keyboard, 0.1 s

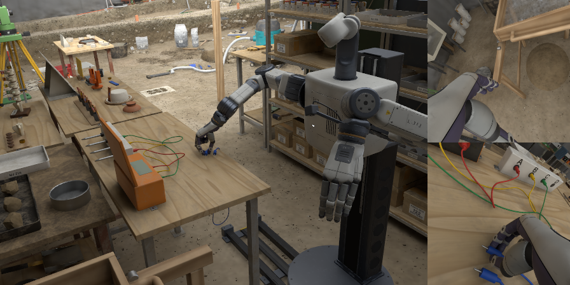R -89 785 1619, -1 100 -7, -100 0 9, 8, tips 15 34 124, 24 57 125, 6 58 124, -10 40 64, -21 39 58. L 238 526 800, 1 99 16, 49 -15 86, 96, tips 15 12 123, 21 -106 124, 4 -106 125, -13 -107 122, -28 -104 102. Base. Camera 1600, -3 42 91, 100 7 0

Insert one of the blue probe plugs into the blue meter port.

R> r4 x8 middle 0 0 -1 ring 0 0 -2
